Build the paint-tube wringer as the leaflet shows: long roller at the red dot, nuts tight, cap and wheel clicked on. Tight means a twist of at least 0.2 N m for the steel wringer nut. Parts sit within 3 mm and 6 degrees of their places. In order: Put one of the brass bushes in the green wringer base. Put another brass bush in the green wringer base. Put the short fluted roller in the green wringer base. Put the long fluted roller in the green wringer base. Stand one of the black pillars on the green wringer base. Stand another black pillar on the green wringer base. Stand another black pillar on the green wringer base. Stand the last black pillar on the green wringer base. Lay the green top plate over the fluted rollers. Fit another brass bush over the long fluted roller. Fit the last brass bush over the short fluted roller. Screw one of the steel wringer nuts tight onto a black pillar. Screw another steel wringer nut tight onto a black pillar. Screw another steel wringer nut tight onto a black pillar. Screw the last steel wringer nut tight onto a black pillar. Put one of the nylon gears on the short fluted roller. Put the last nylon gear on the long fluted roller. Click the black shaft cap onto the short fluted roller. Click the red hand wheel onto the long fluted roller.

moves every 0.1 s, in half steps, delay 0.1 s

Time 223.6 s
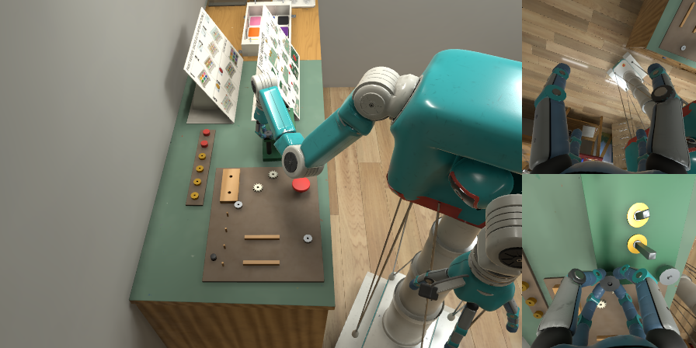C551 R487763510500600500565500424019t500485623i517500623m500517623r484500623e514726446 L567666317500600500412500548126t500573623i573500623m500427623r427500623e637629302

R499496502500492500500t500499500i501500500m500501500r499500500e489494495
R499496502500480500500t500498500i502500500m500502500r498500500e490494493
R500498500500464500500t500497500i503500500m500503500r497500500
R500498500500436500500t500496500i503500500m500503500r496500500
R500498500500410500500t500493499i506500499m500506499r494500500
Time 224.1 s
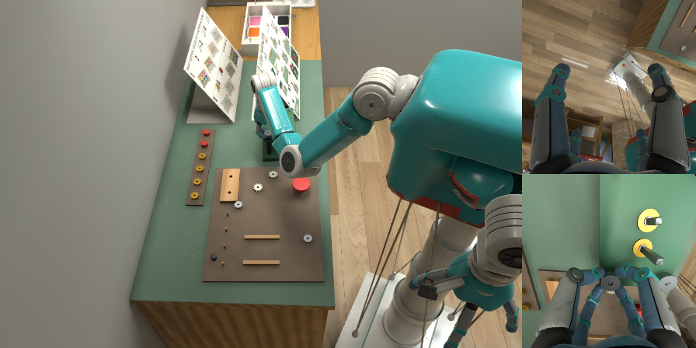C551 R487763510500600500575500434025t500482624i520500624m500520624r482500623e512725445 L567666317500600500412500548126t500573623i573500623m500427623r427500623e637629302

R502498501500398500500m500504499
R502498501500396500500t500496500i503500500
R502498501498394499500
R500498500498396499500e552514540
R499500502498396499500i499500500
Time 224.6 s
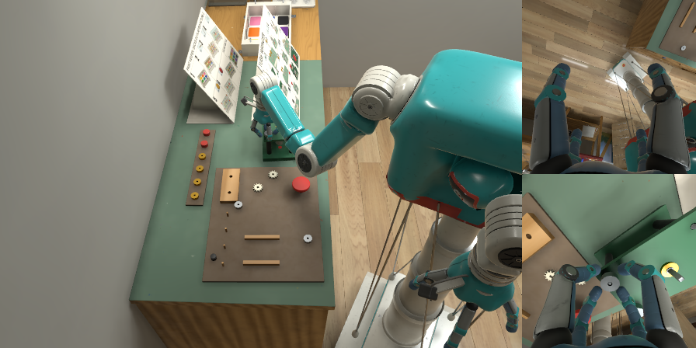C551 R487763510500600500596500529036t500475623i525500623m500525623r476500623e523730452 L567666317500600500412500548126t500573623i573500623m500427623r427500623e637629302

R501498503500394500500e556506546
R502498501500394500500
R502498501498394499500
R500498500498396499500
R500500500498396499500
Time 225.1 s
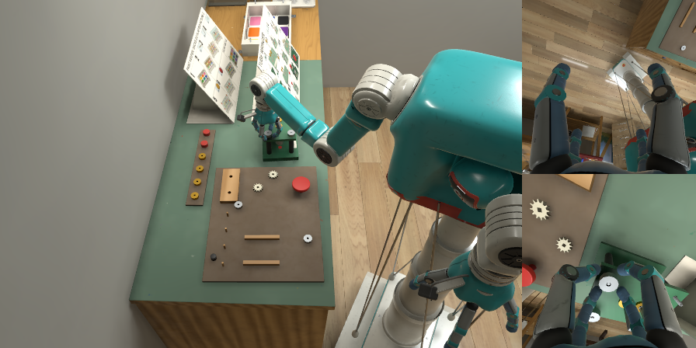C551 R487763510500600501539499592036t500475623i525500623m500525623r476500623e537731463 L567666317500600500412500548126t500573623i573500623m500427623r427500623e637629302

R502500501498394499500
R502498501498396499500
R502498501498396499500
R500498500498396499500
R499498502498394499500
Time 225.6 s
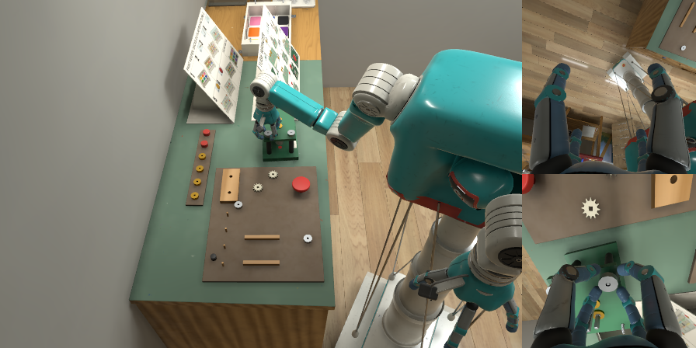C551 R487763510501600500438500579036t500475623i524500623m500525623r476500623e547728475 L567666317500600500412500548126t500573623i573500623m500427623r427500623e637629302

R501498503498396499500
R502498501498396499500
R502498501500394500500
R500498500497396501500
R500498500498396499500
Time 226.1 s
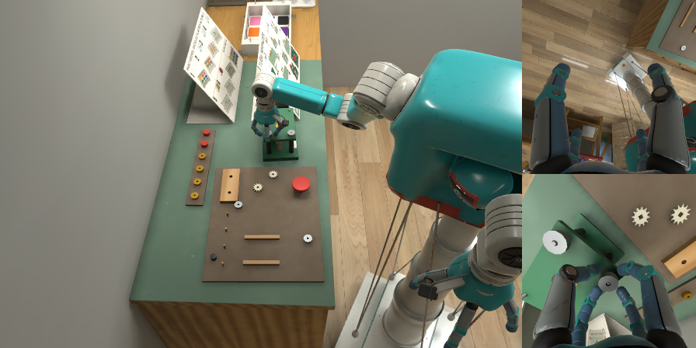C551 R487763510500600501400500493036t500475623i524500623m500525623r476500623e555720487 L567666317500600500412500548126t500573623i573500623m500427623r427500623e637629302

R499498502498394499500e513468535
R501498503500394500500
R502498501500396500500
R502496501498396499500e505472527
R500496500498394499500
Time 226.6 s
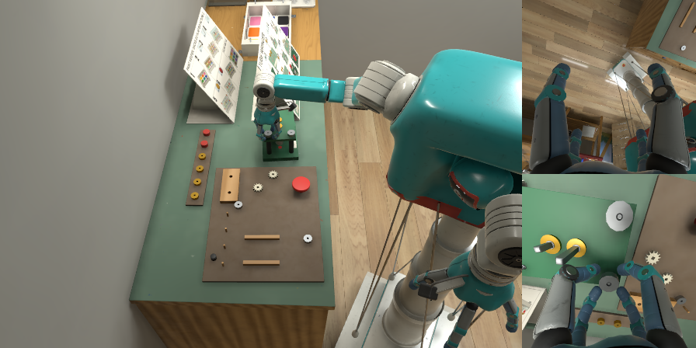C551 R487763510500600500449500414036t500475623i524500623m500525623r476500623e558711497 L567666317500600500412500548126t500573623i573500623m500427623r427500623e637629302

R500498500498394499500e502470523
R502498501501394498500
R499498502500404500500
R500498500500438500500
R500498500500476500500
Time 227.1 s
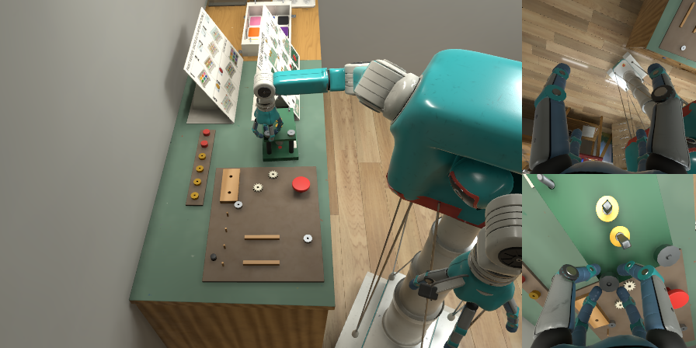C551 R487763510500600500532500405036t500475623i524500623m500525623r476500623e559702504 L567666317500600500412500548126t500573623i573500623m500427623r427500623e637629302

hold
hold
Rt500505500i496500500m500497500r504500500
R502498501500502500500t500506500i495500500m500496500
R500498500500506500500t500506500i495500500r504500500
R500498500500508500500t500506500i495500500m500496500r505500500
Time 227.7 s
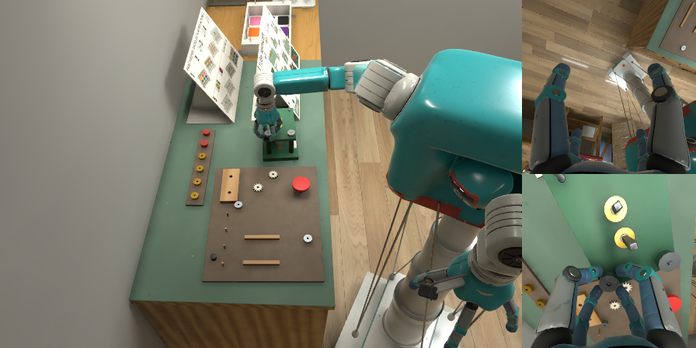C551 R487763510500600500541500409031t500479623i522500623m500523623r478500623e559701505 L567666317500600500412500548126t500573623i573500623m500427623r427500623e637629302

R500498500500512500500t500506500i495500500m500496500
R500498500500518500500t500500499i500500499m500496500r505500500
R500498500500534500500i500500499m500496500r500500499e501518487
R500498500500552500500t500509496i489500495m500492496r509500496
R500498500499578502500t500516493i481500491m500485492r516500491
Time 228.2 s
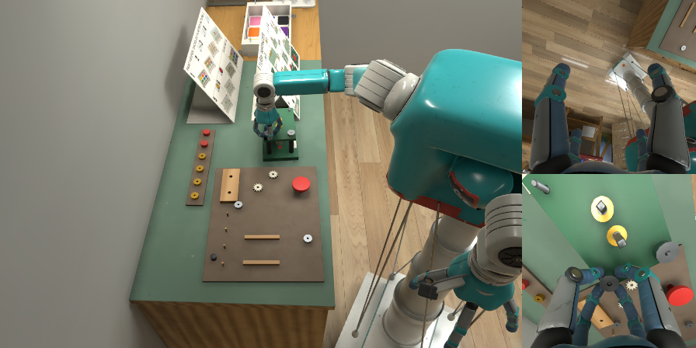C551 R487763510500600500520500402024t500481623i520500623m500519623r482500623e559703503 L567666317500600500412500548126t500573623i573500623m500427623r427500623e637629302

R500498500501598503500i481500491m500486492r517500492
R500498500502606501500m500486493e495540467
R498496499500610500500t500514493i482500491m500485492r516500492
R498496499499612502500t500516492i479500489m500482490r518500490
R498496499501610503500t500517491i477500488m500480489r521500488
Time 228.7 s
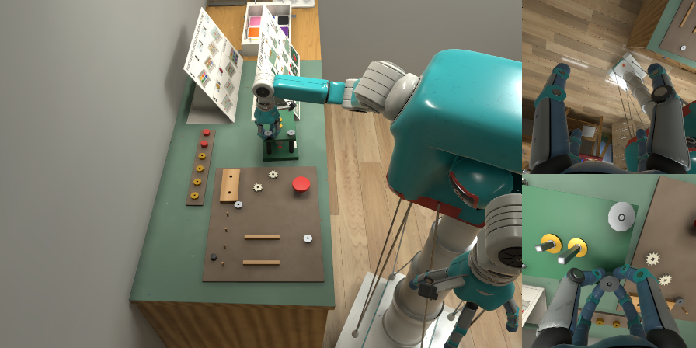C551 R487763510500600500434500425020t500484623i517500622m500517622r484500622e558712496 L567666317500600500412500548126t500573623i573500623m500427623r427500623e637629302

R498496499501610503500t500518490i476500486m500479488r522500487e484538458
R498496499502610501500
R496496498502610501500
R496496498501610503500
R496496498501610503500
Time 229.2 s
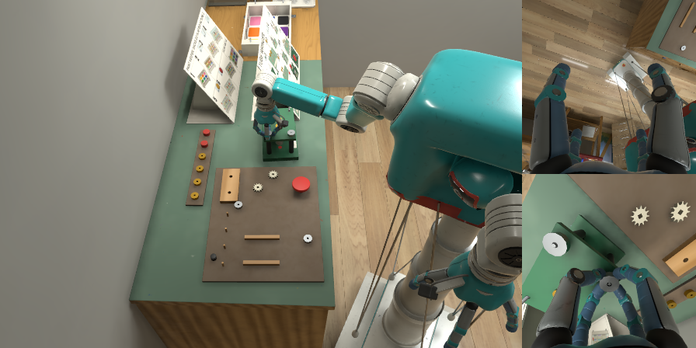C551 R487763510500600500401500516019t500484623i517500622m500517622r484500622e554721486 L567666317500600500412500548126t500573623i573500623m500427623r427500623e637629302

R496496500501608503500e467530452
R496496500501610503500
R496494500502610501500
R496494500502610501500
R496494500501610503500
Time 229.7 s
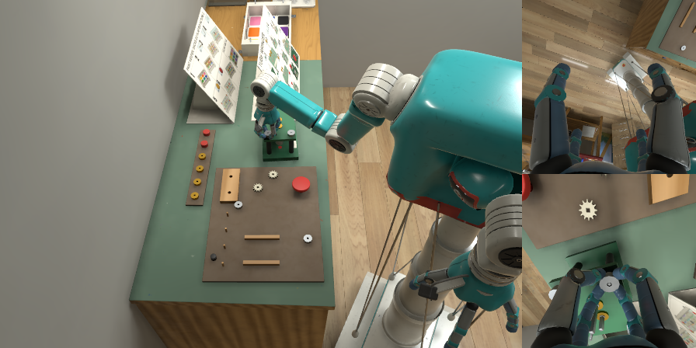C551 R488763510501600500462501592019t500484623i517500622m500517622r484500622e546728473 L567666317500600500412500548126t500573623i573500623m500427623r427500623e637629302

R496494500501608503500
R496494500502610501500
R497494503502610501500
R497494503502608501500
R497494503502610501500
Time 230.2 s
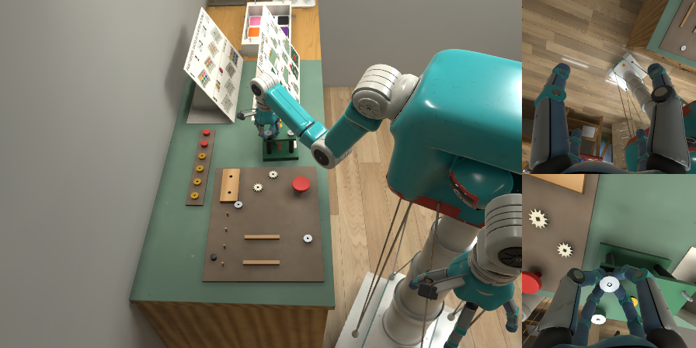C551 R487764510500600499558501581019t500484623i517500622m500517622r484500622e535731461 L567666317500600500412500548126t500573623i573500623m500427623r427500623e637629302

R497494503502610501500
R497494503504610502500t500517491i476499486r522499487
R497492501503608499500i476499486r522499487
R497492501502608501500i476499486r522499487
R498494504502610501500i476499486r521499488
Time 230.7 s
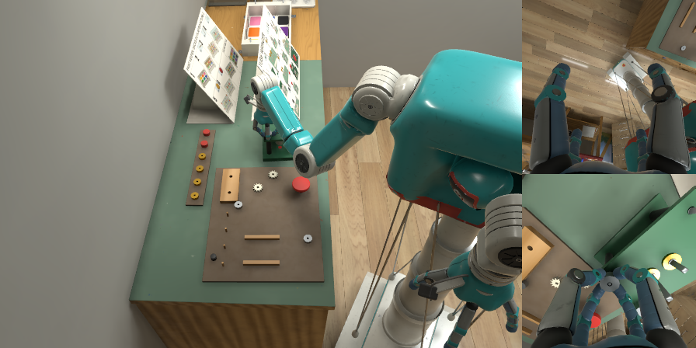C551 R487764510500600499600500494019t500484623i517500623m500517622r484500622e522730450 L567666317500600500412500548126t500573623i573500623m500427623r427500623e637629302

R499492502502610501500i476499486r521499488
R499492502502602501500i476499486r521499488e455476477
R499494502500564500500i476499486r521499488
R499492502500524500500i476499486r521499488
Ri476499486r521499488
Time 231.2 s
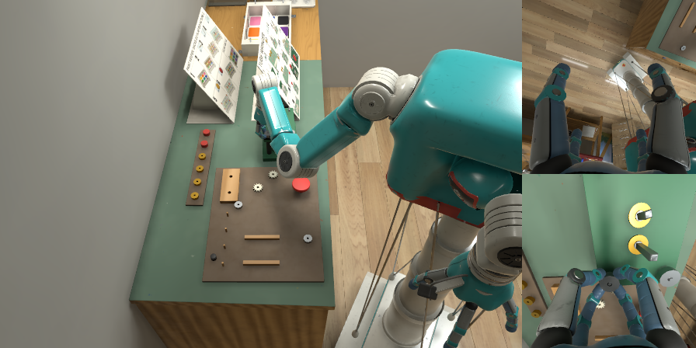C551 R487764510500600499565500424019t500484623i517500623m500517622r484500622e510724444 L567666317500600500412500548126t500573623i573500623m500427623r427500623e637629302

Ri476499486r521498488
Rt500513493i481499490m500484491r516499491
R499494502500496500500t500504498i493500497m500494497r506500497
R499494502500492500500t500499500i501500500m500501500r499500500
R500494500500480500500t500498500i502500500m500502500r498500500
R500494500500464500500t500497500i503500500m500503500r497500500
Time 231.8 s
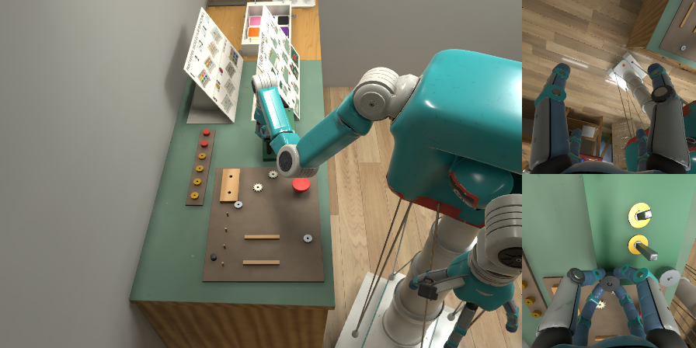C551 R487764510500600500567500426022t500483623i518500623m500518622r483500623e510724444 L567666317500600500412500548126t500573623i573500623m500427623r427500623e637629302

R500496500501436498500t500496500i503500500m500503500r496500500
R499498502500410500500t500493499i505500499m500506500r494500500
R502500501498396499500t500495499m500505500e552524531
R502500501498394499500t500497500i502500500
R502500501500394500500m500500501
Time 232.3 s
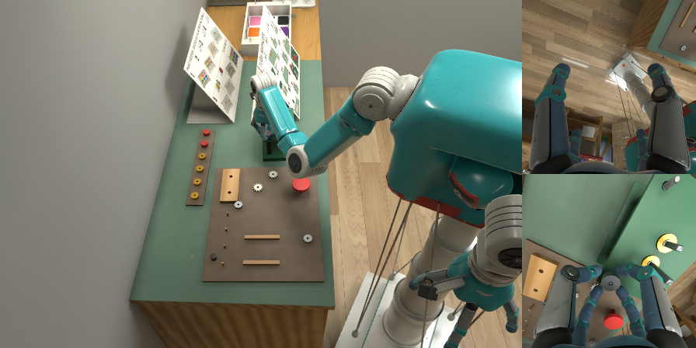C551 R487763510500600500598500481035t500476623i524500623m500524623r477500622e518728448 L567666317500600500412500548126t500573623i573500623m500427623r427500623e637629302

R502498501500396500500
R502498501498394499500m500499500
R500498500498394499500
R500498500498394499500r500500501
R502498501498394499500
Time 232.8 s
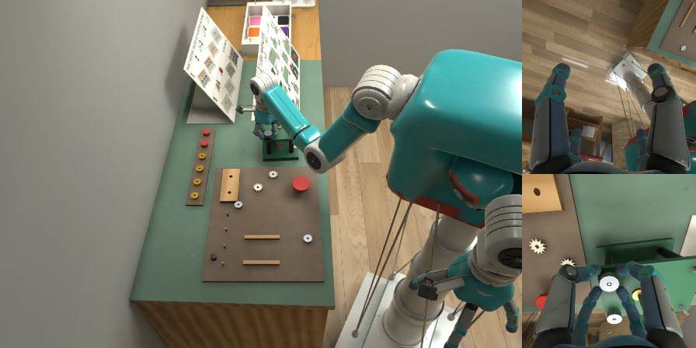C551 R487763510500600500570499571036t500475623i524500623m500525623r476500623e531731458 L567666317500600500412500548126t500573623i573500623m500427623r427500623e637629302

R501498503500394500500
R502498501500396500500
R500498500498396499500
R500498500498396499500
R502500501498394499500
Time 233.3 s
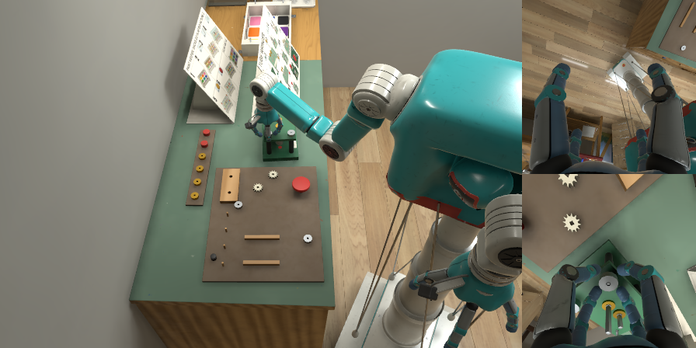C551 R487763510500600501480499598036t500475623i524500623m500525623r476500624e543730469 L567666317500600500412500548126t500573623i573500623m500427623r427500623e637629302

R502500501498394499500
R501498503498394499500
R499498502498394499500
R500498500498396499500
R502498501498396499500
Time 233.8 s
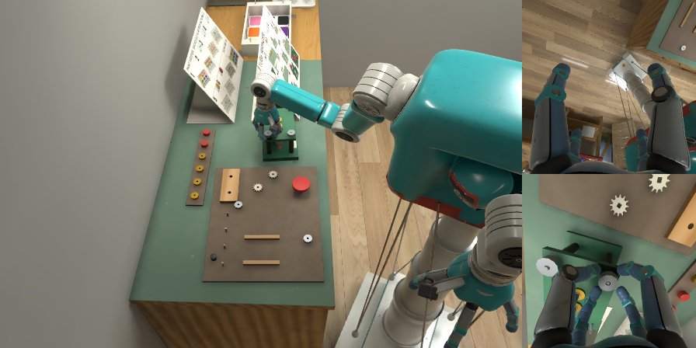C551 R487763510500600500407500537036t500475623i524500623m500525623r476500624e552724482 L567666317500600500412500548126t500573623i573500623m500427623r427500623e637629302

R502496501500396500500
R500498500500394500500
R499498502498394499500
R501498503498394499500e511466534
R502498501498394499500
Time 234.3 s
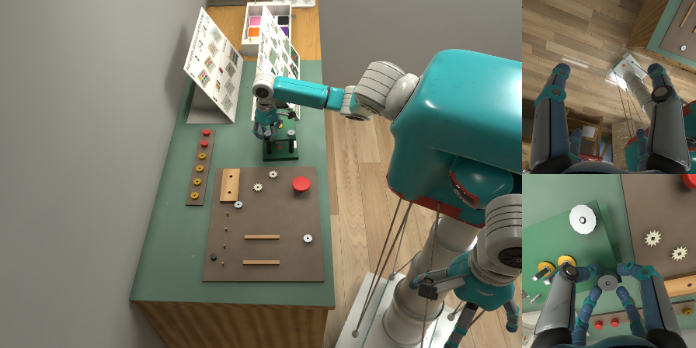C551 R487763510500600500412500453036t500475623i524500623m500525623r476500624e557715493 L567666317500600500412500548126t500573623i573500623m500427623r427500623e637629302

R500498500498394499500
R500498500498394499500e505466531
R500496500500394500500
R502498501500394500500
R501496503500400500500e500466524
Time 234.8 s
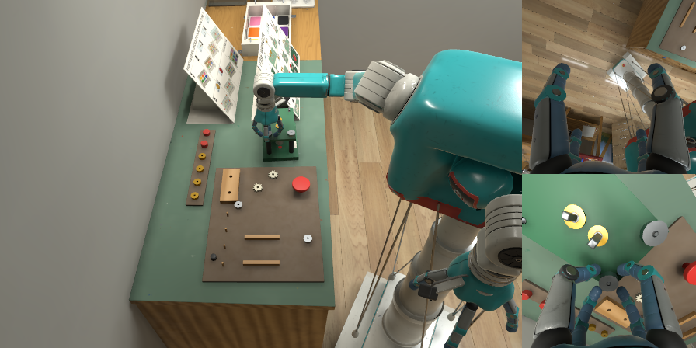C551 R487763510500600500500500400036t500475623i524500623m500525623r476500624e559706502 L567666317500600500412500548126t500573623i573500623m500427623r427500623e637629302

R502498501498438499500
hold
R500498500500496500500
hold
hold
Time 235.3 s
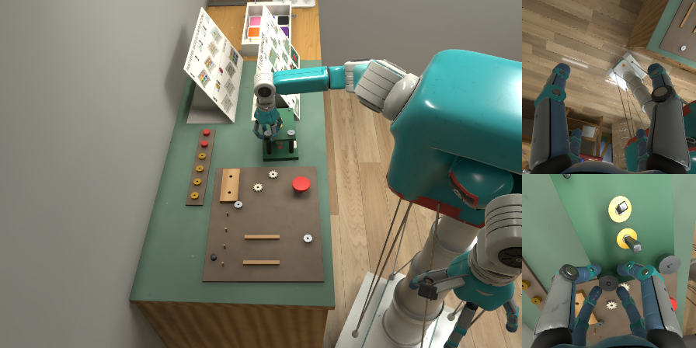C551 R487763510500600500546500411036t500475623i524500623m500525623r476500624e559701505 L567666317500600500412500548126t500573623i573500623m500427623r427500623e637629302

R500498500500502500500t500505500i496500500m500496500r505500500
R500498500500504500500i495500500r506500500
R500498500500504500500t500505500i495500500m500496500r506500500
R500498500500506500500t500505500i495500500m500495500r506500499
R500498500500512500500t500505500i495500500m500495500r506500499
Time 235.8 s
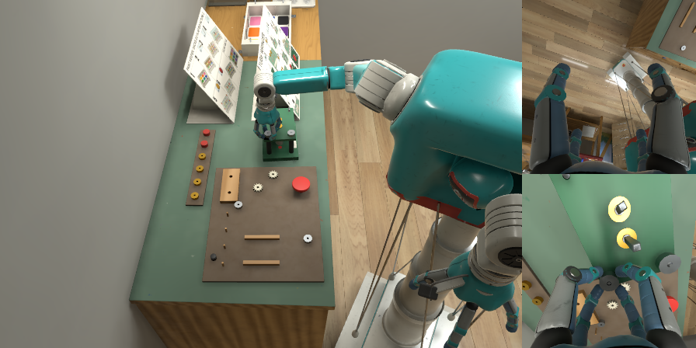C551 R487763510500600500545500411028t500480623i520500623m500521623r481500624e559701505 L567666317500600500412500548126t500573623i573500623m500427623r427500623e637629302

R502498501500520500500i497500500m500495500r506500500
R502498501500534500500t500502499i498500499m500499500r502500499
R502500501500552500500t500508496i489500495m500491496r511500495
R502500501500578500500t500514492i480500489m500482490r520500488
R500498500502598501500t500518490i475500485m500476486r525500484e498538471
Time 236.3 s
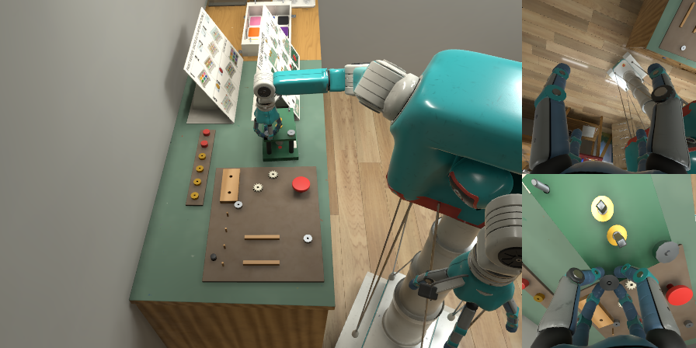C551 R487763510500600500520500402022t500483624i518500623m500518623r483500624e559703503 L567666317500600500412500548126t500573623i573500623m500427623r427500623e637629302

R500498500502608501500t500516491i478500487m500480488r523500486
R500496500501610503500t500516491i477500487m500479488r523500486
R500496500499612502500m500478487r524500485e493540464
R500496500500612500500
R498496499502610501500
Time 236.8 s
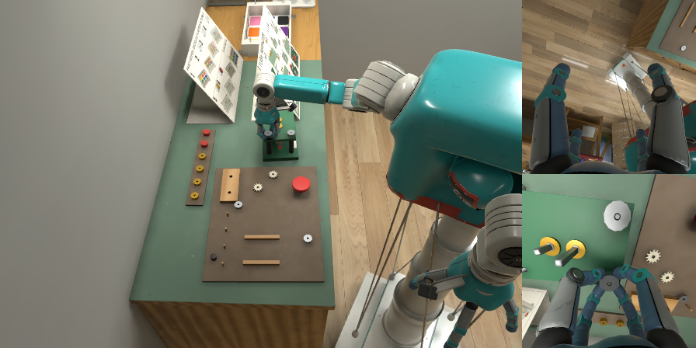C551 R487763510500600500430500428019t500484623i517500623m500517622r484500623e558713495 L567666317500600500412500548126t500573623i573500623m500427623r427500623e637629302

R498496499502610501500
R498496499501612503500e480536453
R498496499501612503500
R498496499501612503500
R496496498502610501500
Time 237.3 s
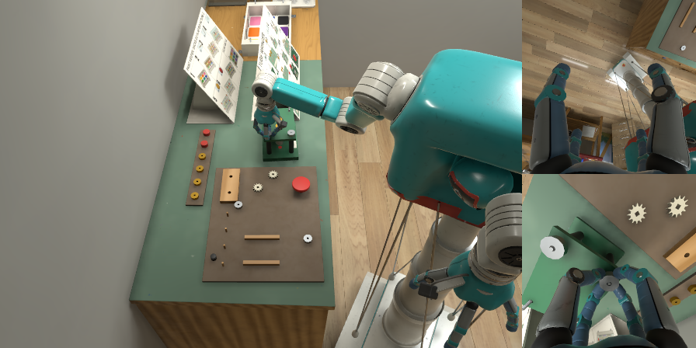C551 R487763510500600500401500512019t500484623i517500623m500517622r484500623e553723484 L567666317500600500412500548126t500573623i573500623m500427623r427500623e637629302

R496494498502610501500
R496494498501610503500
R496494498501612503500
R496494500501612503500
R496494500502610501500
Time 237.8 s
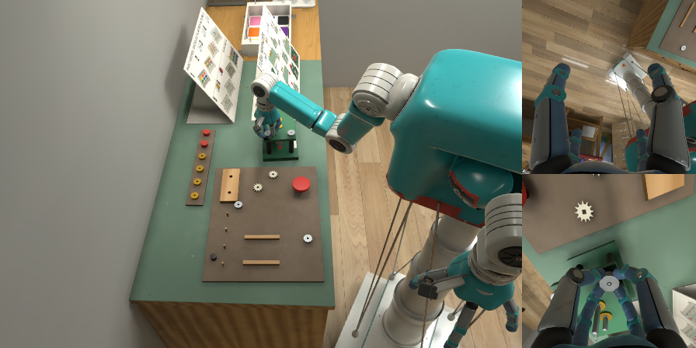C551 R488763510500600500469500595019t500484623i517500623m500517622r484500623e545729472 L567666317500600500412500548126t500573623i573500623m500427623r427500623e637629302

R496494500502610501500
R496494500502610501500
R496494500502610501500
R497494501502610501500
R497492501501610503500
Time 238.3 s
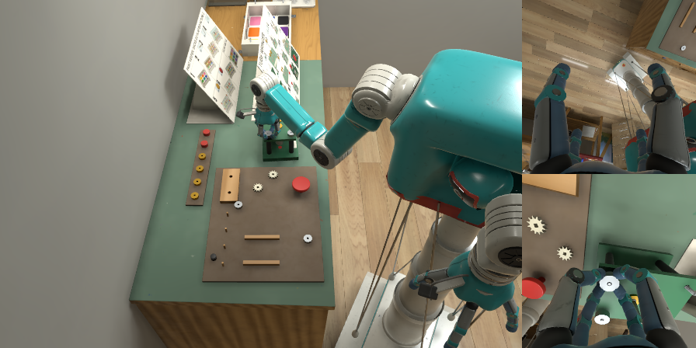C551 R488764510501600500557500582019t500484623i517500623m500517622r484500623e534731460 L567666317500600500412500548126t500573623i573500623m500427623r427500623e637629302

R497492503504612502500
R497492503502612501500
R497492503502612501500
R497492503502612501500
R497492503502610501500
